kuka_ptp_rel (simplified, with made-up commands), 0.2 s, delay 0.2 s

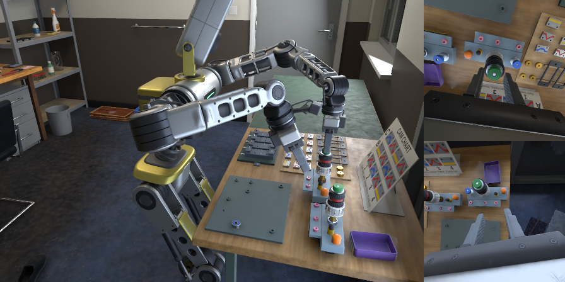R joints 130 67 -113 120 -87 72 38, 448 -252 279, 45 12 -88, 26 -97 0, 38. L joints 111 11 -114 72 -64 79 -126, 509 42 194, 0 0 -100, 0 100 0, 37. Torso joints 359. Base. Camera 472 -1044 703, -29 86 -43, 95 32 -2

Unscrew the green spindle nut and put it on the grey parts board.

L: PTP_REL {A1 -0.02, A2 0.04, A3 -0.02, A4 0.08, A5 -0.03, A6 -0.05, A7 0.03}
